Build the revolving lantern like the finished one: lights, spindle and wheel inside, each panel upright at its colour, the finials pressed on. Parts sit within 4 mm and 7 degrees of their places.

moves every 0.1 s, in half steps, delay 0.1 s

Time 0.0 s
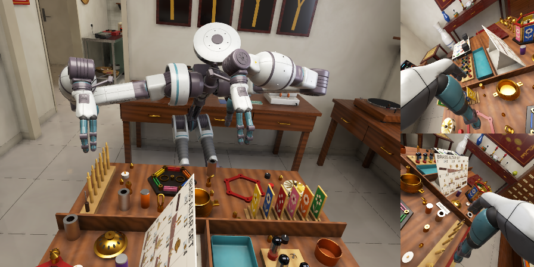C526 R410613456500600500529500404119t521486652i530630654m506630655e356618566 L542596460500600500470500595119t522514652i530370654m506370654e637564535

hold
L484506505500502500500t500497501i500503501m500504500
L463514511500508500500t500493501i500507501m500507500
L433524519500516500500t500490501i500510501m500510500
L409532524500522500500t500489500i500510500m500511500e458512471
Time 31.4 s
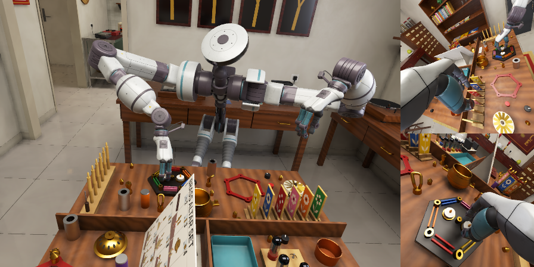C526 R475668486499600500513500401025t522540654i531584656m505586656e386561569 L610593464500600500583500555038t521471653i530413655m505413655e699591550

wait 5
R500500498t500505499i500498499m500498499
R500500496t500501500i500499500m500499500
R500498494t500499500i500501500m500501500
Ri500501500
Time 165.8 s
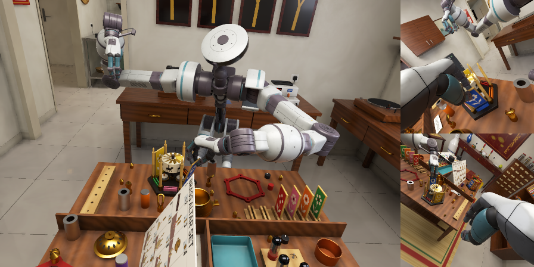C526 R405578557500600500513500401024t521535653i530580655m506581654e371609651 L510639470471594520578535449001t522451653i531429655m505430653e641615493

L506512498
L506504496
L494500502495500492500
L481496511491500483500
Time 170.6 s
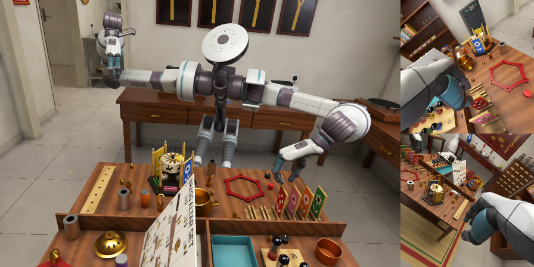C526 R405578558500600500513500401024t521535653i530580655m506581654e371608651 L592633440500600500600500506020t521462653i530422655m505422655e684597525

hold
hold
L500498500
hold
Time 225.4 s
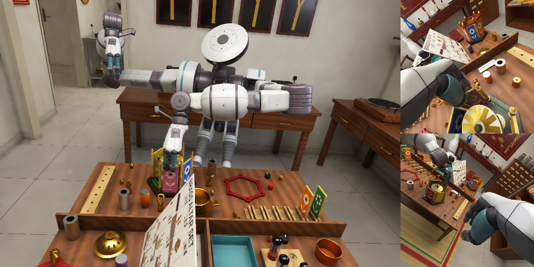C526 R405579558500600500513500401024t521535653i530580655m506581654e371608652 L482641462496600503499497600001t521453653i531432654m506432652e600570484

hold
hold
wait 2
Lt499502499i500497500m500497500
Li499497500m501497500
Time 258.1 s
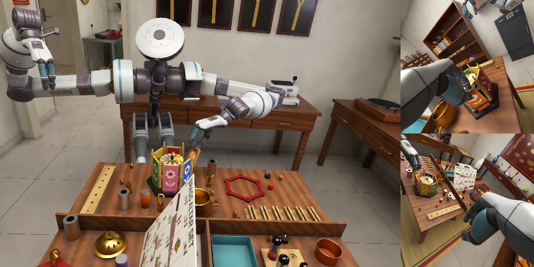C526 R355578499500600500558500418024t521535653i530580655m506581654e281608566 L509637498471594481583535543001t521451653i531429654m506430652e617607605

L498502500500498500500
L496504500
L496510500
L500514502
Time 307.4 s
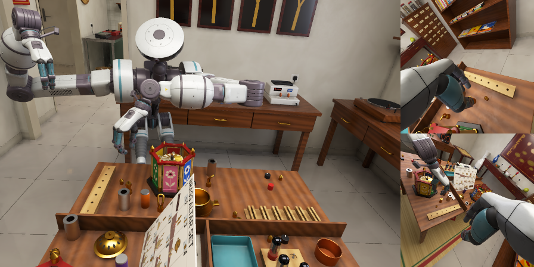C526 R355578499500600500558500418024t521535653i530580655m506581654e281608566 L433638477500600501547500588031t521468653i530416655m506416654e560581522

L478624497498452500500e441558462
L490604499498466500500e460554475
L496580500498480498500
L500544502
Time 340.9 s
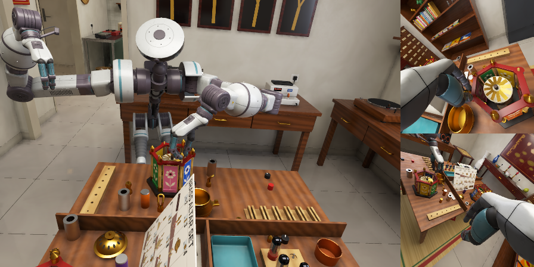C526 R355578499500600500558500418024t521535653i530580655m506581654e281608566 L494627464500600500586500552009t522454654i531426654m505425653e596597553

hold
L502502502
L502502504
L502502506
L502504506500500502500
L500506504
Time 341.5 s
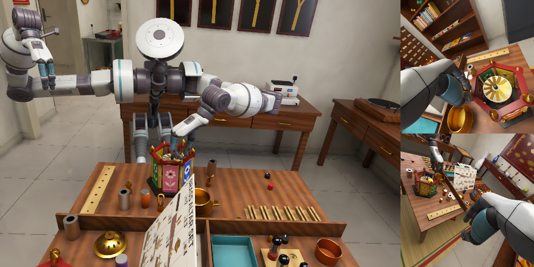C526 R355578499500600500558500418024t521535653i530580655m506581654e281608566 L495627465500600500586500552009t522454654i531426654m505425653e597598554

L500508502
L500508502
L500510500
L500510500
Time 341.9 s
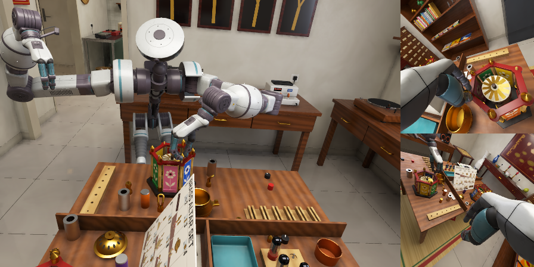C526 R355578499500600500558500418024t521535653i530580655m506581654e281608566 L495629466499600500586501552009t522454654i531426654m505425653e597599555

L500512500
L500512500
L500512500
L500508500
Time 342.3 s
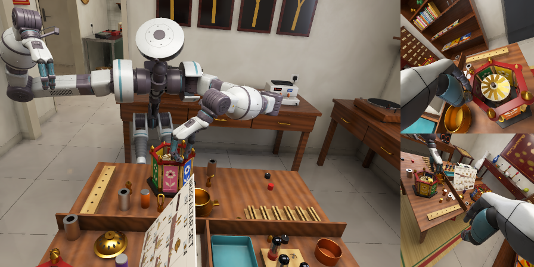C526 R355578499500600500558500418024t521535653i530580655m506581654e281608566 L495631465499600500586501552009t522454654i531426654m505425653e597600555

hold
hold
Lt500497499i500501499m500502499
Lt500499500i500501500m500501500
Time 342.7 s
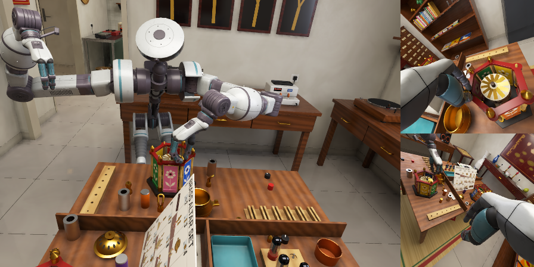C526 R355578499500600500558500418024t521535653i530580655m506581654e281608566 L495632466499600500586501552008t522454654i531426654m505425653e597600555

Lt500501500i500499500m500499500
Lt500501500
Lt500501500i500498500m500498500
Lt500501500i500498500
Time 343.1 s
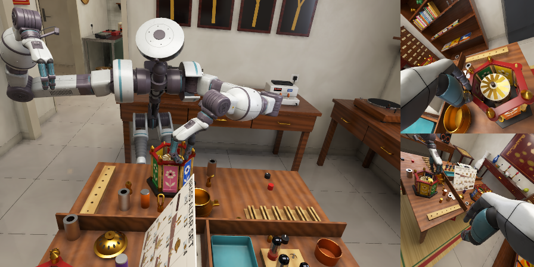C526 R355578499500600500558500418024t521535653i530580655m506581654e281608566 L495632466499600500586501552011t522456654i531425654m505423653e597600555

Lt500505500i500495500m500494500
Lt500509500i499494501m500493501
hold
Li499499500m501498501
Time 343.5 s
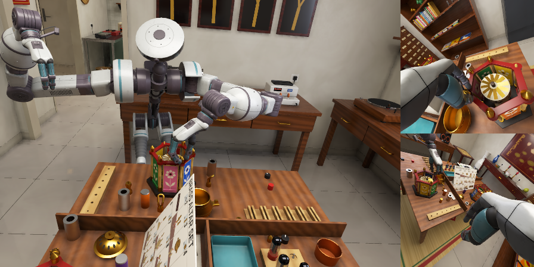C526 R355578499500600500558500418024t521535653i530580655m506581654e281608566 L495632466499600500586501552024t522462654i530419655m505417653e597600555

Lm501501501
hold
L500496500m500502500
L500492500m500502500
L498482498e498484496
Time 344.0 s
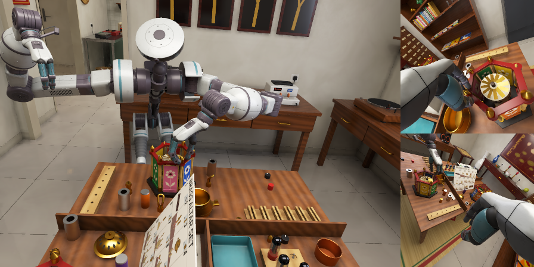C526 R355578499500600500558500418024t521535653i530580655m506581654e281608566 L495631465499600500586501552026t522465654i530419654m506418655e597600555

L498470496
L498470496
L498482498
hold
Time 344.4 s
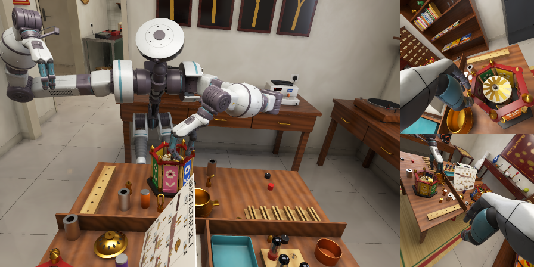C526 R355578499500600500558500419024t521535653i530580655m506581654e281608566 L495626465499600500586501552025t522465654i530419654m506419655e597597554

hold
Lt500497500m500502500
Lt500494500i500504501m500505500
Lt500494500m500505500
Lt500494500i500505500m500505500
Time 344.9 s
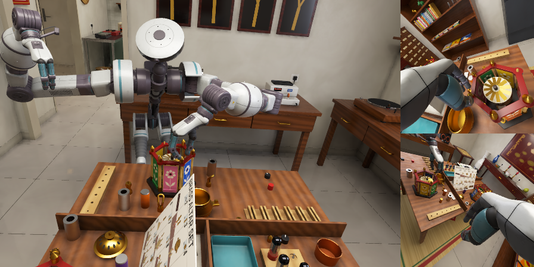C526 R355578499500600500558500418024t521535653i530580655m506581654e281608566 L494626465499600500586501552019t522461654i530421655m506422655e597597554

Lt500494500i500506500m500505500
Lt500494500i500507500m500505500
Lt500494500i500506500m500505500
Lt500494499i500507499m500505499
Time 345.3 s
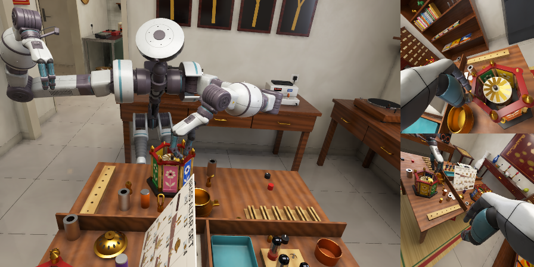C526 R355578499500600500558500418024t521535653i530580655m506581654e281608566 L495626465499600500586501552006t522454654i530428655m506428655e597597554

L500502500i500507499m500505499
L500508500m500505500
L500514500t500496499i500502499m500501500
L500518500t500492497i500505498m500501499
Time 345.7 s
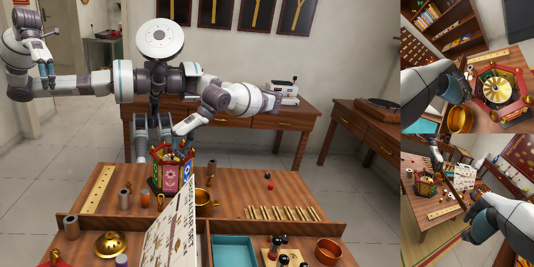C526 R355578499500600500558500418024t521535653i530580655m506581654e281608566 L494627465499600500586501552000t522450653i530434655m506434654e597598554

L500518500t500496499i500502499m500499500
L502522500t500495499i500504499m500501500
L502528500
Lm500501500
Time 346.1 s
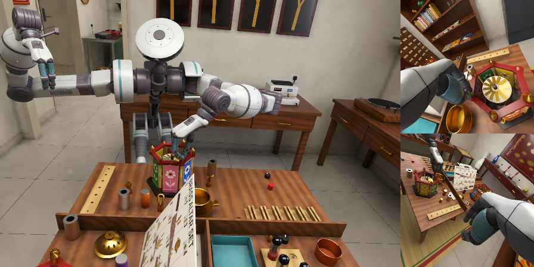C526 R355578499500600500558500418024t521535653i530580655m506581654e281608566 L494628465499600499586502552000t522449653i530434655m506434653e597599555

Lt500495498m500499500
hold
hold
hold
hold
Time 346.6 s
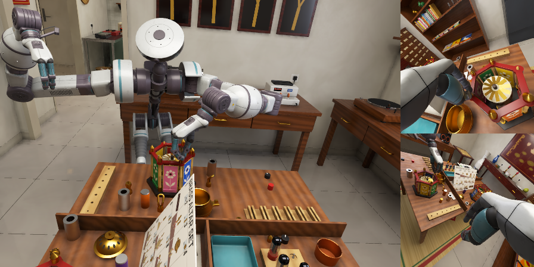C526 R355578499500600500558500418024t521535653i530580655m506581654e281609566 L494629465498600499586502552000t522448653i531433655m506434653e597599555

L502526498
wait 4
L502508498t500496499i499504498
L502490498t500499499i500501499e498486498
L500474498t500501500i501500500
L498462500i500499500
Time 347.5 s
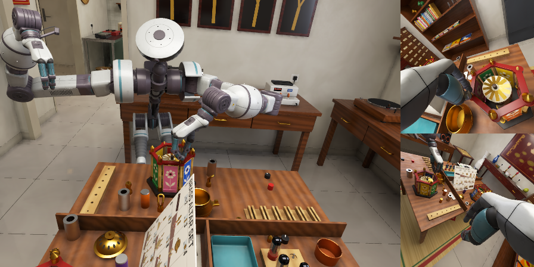C526 R355578498500600500558500418024t521535653i530580655m506581654e281608566 L495627465499600500586501552000t522448652i531433655m506433653e597597554

L498472502t500505500i500495500m500495500
Lt500509501i500492500m500491501
Lt500512501i499490500m500488501
Lt500513501i499489500m500488501
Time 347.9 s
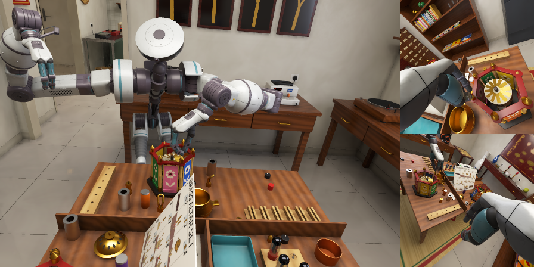C526 R355578499500600500558500418024t521535653i530580655m506581654e281608566 L494623465499600500586501552008t521455653i531427655m506427654e596595554

Lt500511500i499491500m500489500
Li500494500m500494500
Lt500504500m500498500
hold
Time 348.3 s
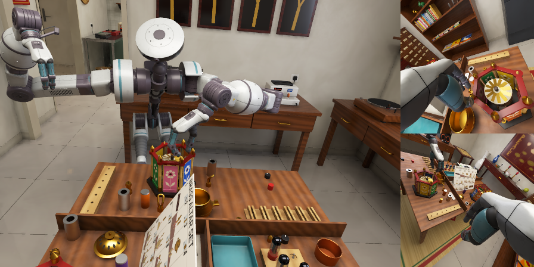C526 R355578499500600500558500418024t521535653i530580655m506581654e281608566 L494623465499600500586501552031t521467653i530417655m506415654e596595554

B501501500
B505505500
B511511500
B517517500
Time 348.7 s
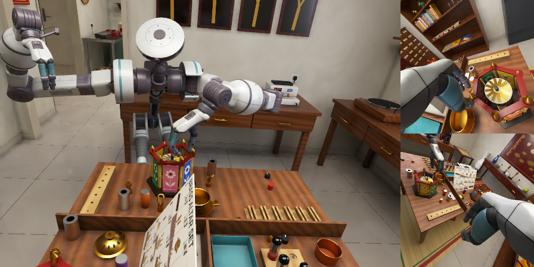C526 R356578498501600500558499418024t521535653i530580655m506581654e283608565 L496622464499600500586501552032t521468653i530416655m506416654e599595552

B522522501
B527527501
L502500500 B531531501
B535534500
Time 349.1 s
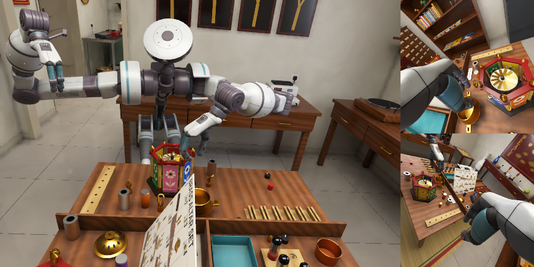C526 R370578490500600500558499419024t521535653i530580655m506581654e296608557 L510623457499600500586501552032t521468653i530416655m506416654e612595546

B537536500
B539538500
B539539501
B539539501
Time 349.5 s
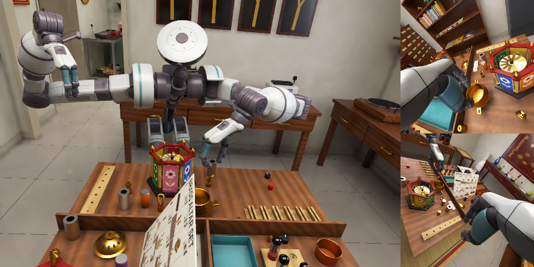C526 R389578479500600500558500419024t521535653i530580655m506581654e315608546 L529623446499600500585501552032t521468653i530416655m506416654e631595535

B537537501
B535535500
B532532500
B529528500
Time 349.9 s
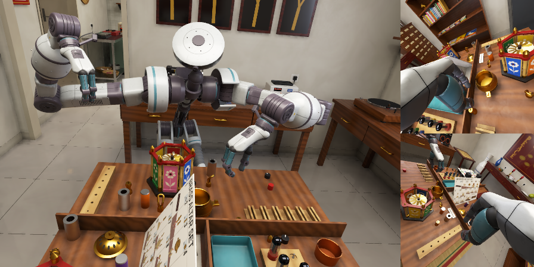C526 R408578469500600500558500419024t521535653i530580655m506581654e334608536 L548623436499600500585501552032t521468653i530416655m506416654e649595525

B525524501
B519519501
B513514500
B508508500
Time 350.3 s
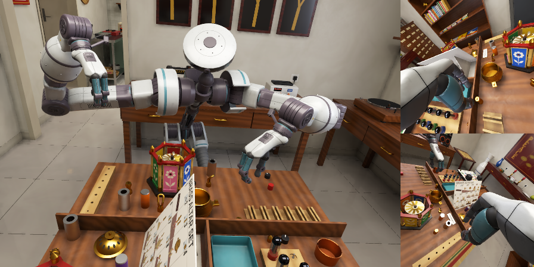C526 R419578463500600500558500419024t521535653i530580655m506581654e344608530 L559623430499600500585501552032t521468653i530416655m506416654e659595520

hold
hold
hold
hold
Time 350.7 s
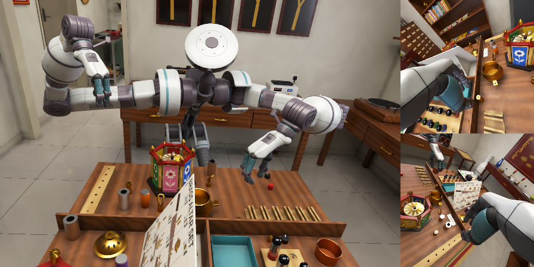C526 R419579463500600500558500419024t521535653i530580655m506581654e345608529 L559623430499600500585501552032t521468653i530416655m506416654e660595519

hold
hold
hold
hold
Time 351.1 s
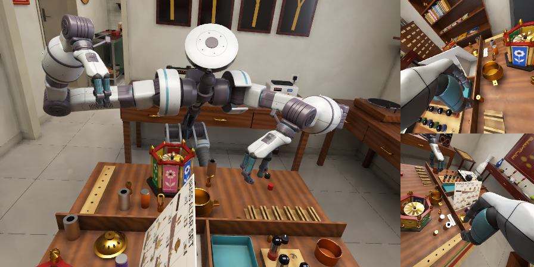C526 R419578463500600500558500419024t521535653i530580655m506581654e345608529 L559623430499600500585501552032t521468653i530416655m506416654e660595519

L517512483502506500500t500497500i500502500m500501500
L535524460504514502500i500501500m501500500
L558542434508528501500t500494499i500503499m500501500
L569552419508540501500t500499500i500502500e461534453
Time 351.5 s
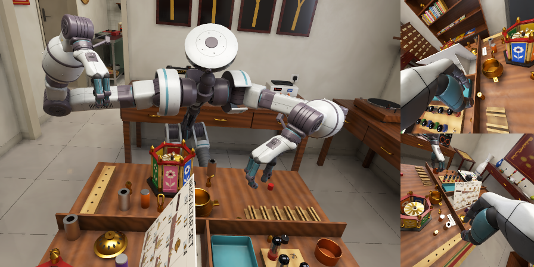C526 R419578463500600500558500419024t521535653i530580655m506581654e345608529 L566627423498600503590500543028t521465653i530418654m506416654e658600516

L569560419510544501500t500499500i500501500e450532443
L561562428510542501500t500497500i500502500m500501500e444530442
L541564451508530501500t500501500i499500500m500502500e455526455
L522558472504516500500i500499500
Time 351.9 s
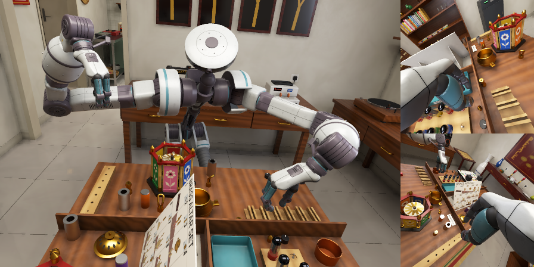C526 R419579463500600500558500419024t521535653i530580655m506581654e345608529 L578640409497599510599501517024t521463653i530420654m506417654e649606506

L507536491500506498500i500499500
L502512498
hold
hold
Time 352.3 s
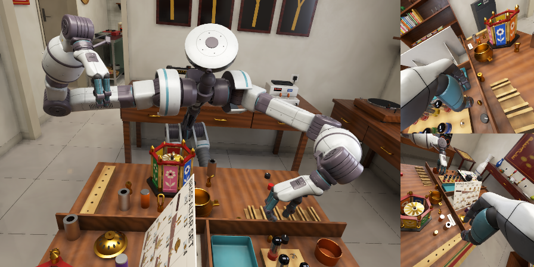C526 R419578463500600500558500419024t521535653i530580655m506581654e345608529 L579644408498599510599500514026t521465653i530419654m506418654e647608505

L500500500
hold
hold
hold
L500518500
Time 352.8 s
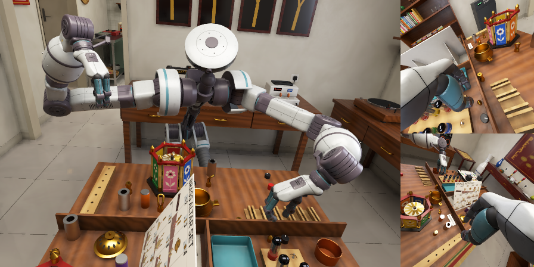C526 R419578463500600500558500419024t521535653i530580655m506581654e345608529 L579644408498599510599500514026t521465653i530419654m506418654e647608505

L500534500
L500540500
L500528500
L500510500
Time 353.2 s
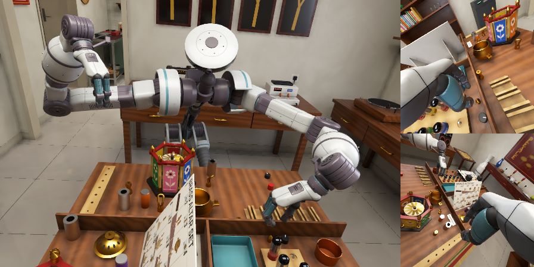C526 R419578463500600500558500419024t521535653i530580655m506581654e345608529 L579651408498599510599500514026t521465653i530419654m506418654e647612505

hold
L500514500
L500538500e500512500
L500556500e498522500
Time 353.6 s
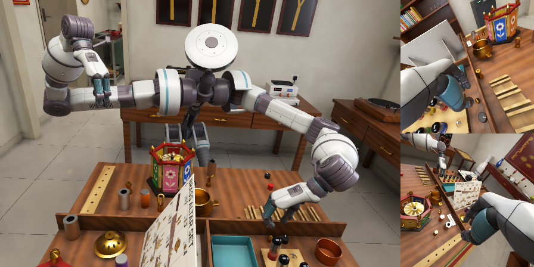C526 R419578463500600500558500419024t521535653i530580655m506581654e345608529 L579654408499599510599500514026t521465653i530419654m506418654e647613505

L502554500e498522500
L500536500500500500500e498514500
hold
hold
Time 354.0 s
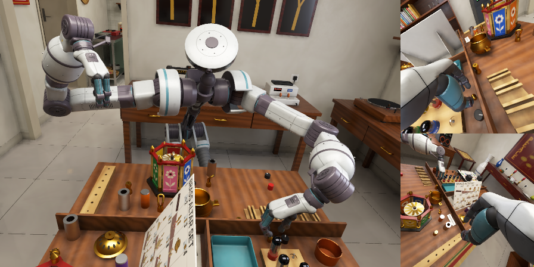C526 R419578463500600500558500419024t521535653i530580655m506581654e345608529 L579662408499599510599500514026t521465653i530419654m506418654e647616506

hold
hold
L500512506
L501524510
L501538510
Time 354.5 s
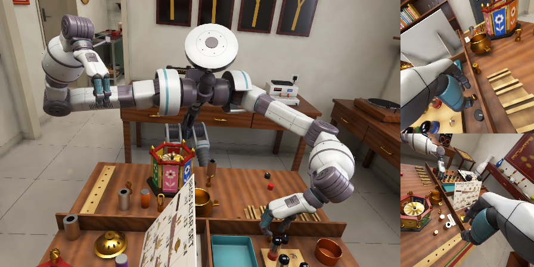C526 R419578463500600500558500419024t521535653i530580655m506581654e345608529 L579663409499599510599500514026t521465653i530419654m506418654e648617507

L500542506
L500542504
L500536502
L500520500
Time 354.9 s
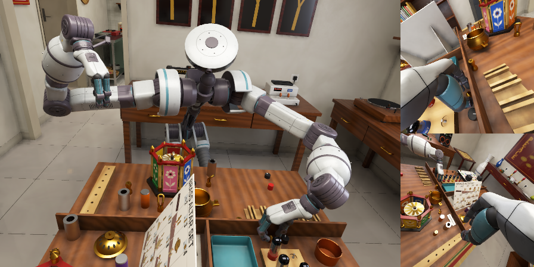C526 R419578463500600500558500419024t521535653i530580655m506581654e345608529 L579671410499599510599500514026t521465653i530419654m506418654e648622508

L498508500
hold
hold
Lt500497500i500503500m500503500
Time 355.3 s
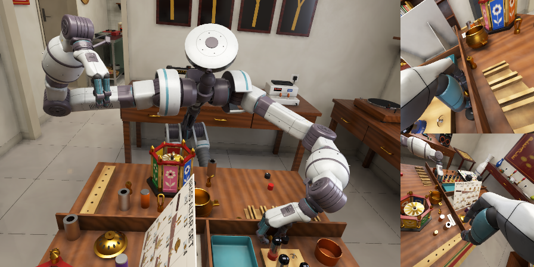C526 R419578463500600500558500419024t521535653i530580655m506581654e345608529 L579673410499599510599500514026t521465653i530419654m506418654e648622508

Lt500496500i501503500m500505499
Lt500496500i501503500
Lt500495500i501504499m500505498
Lt500495499i500504499m500505498
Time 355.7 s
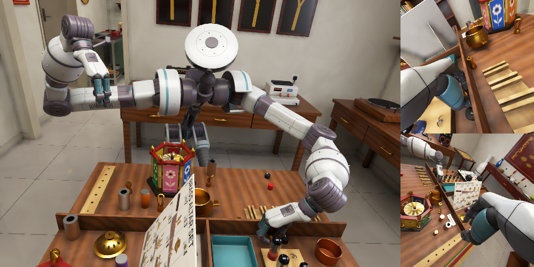C526 R419578463500600500558500419024t521535653i530580655m506581654e345608529 L579673410499599510599500514019t521461653i531422654m506423653e648622508

Lt501494500i500504500
Lt501495499i500503499m500504499
Lt500495499i500504499m500504499
Lt500493499i499505499
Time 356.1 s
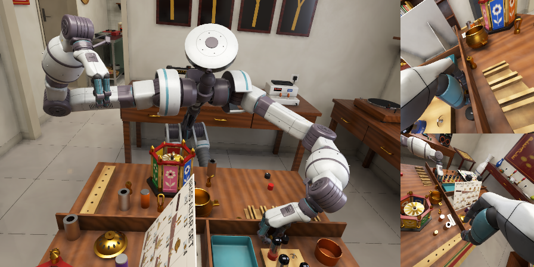C526 R419578463500600500558500419024t521535653i530580655m506581654e345608529 L579673410499599510599500514010t522457653i531426654m506427652e648622508

Lt499493499m500502500
hold
hold
L500478500e502484498
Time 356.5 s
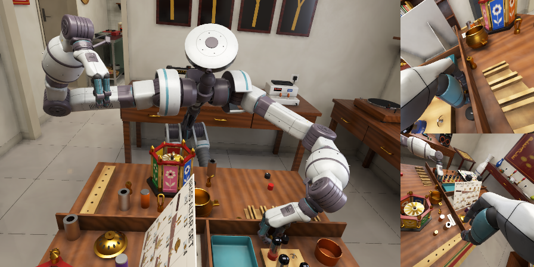C526 R419578463500600500558500419024t521535653i530580655m506581654e345608529 L579673410499599510599500514009t521456654i530426654m505428653e648622508

L500452500e504472496
L496414502500502500500e506458496
L489392511e506452494
L477374520500502500500e506444496
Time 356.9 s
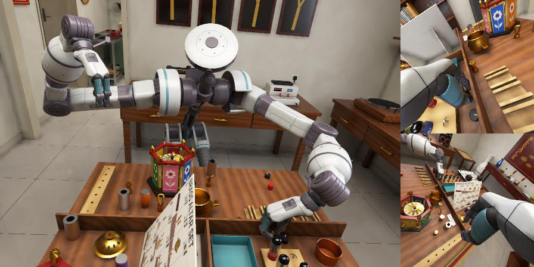C526 R419579463500600500558500419024t521535653i530580655m506581654e345608529 L579661411499599510599500513009t521457654i530426654m505428653e649615507

L464374532500502500500e506444498
L449382546500504500500e506448500
L436394556e506456502
L422410569502504502500e504464502
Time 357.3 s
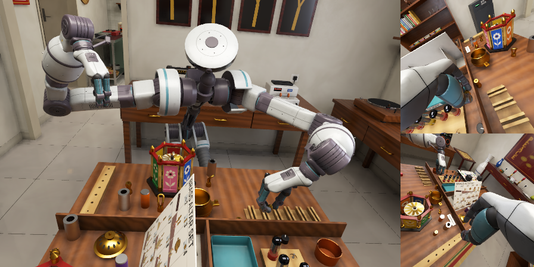C526 R419579463500600500558500419024t521535653i530580655m506581654e345608529 L570636418499600509599500512009t521457654i530426654m505428653e650604507

L413426578e502470500
L405444584502504500500e500476500
L402458589e493480492
L398468591500504502500e491482491
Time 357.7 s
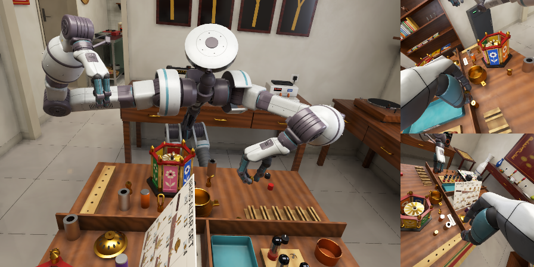C526 R419578463500600500558500419024t521535653i530580655m506581654e345608529 L552622433500600510600499509009t521457654i530426654m505428653e650598507

L396480591e487486487
L394486591502504502500e481486481
L394494593502504502500e476488478
L394498593502504502500e470492472
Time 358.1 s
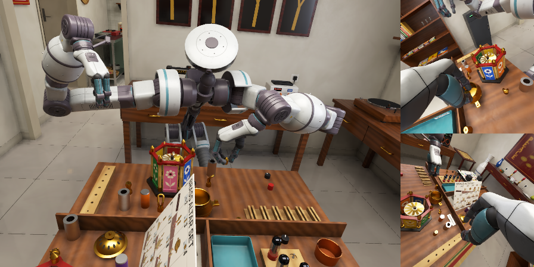C526 R419578463500600500558500419024t521535653i530580655m506581654e345608529 L531618452500599510600499507009t521457654i530426654m505428653e646594503

L394500593500504502500e464488468
L394500593500504502500e455484463
L394500593e451480461
L394502593502504502500e439476456
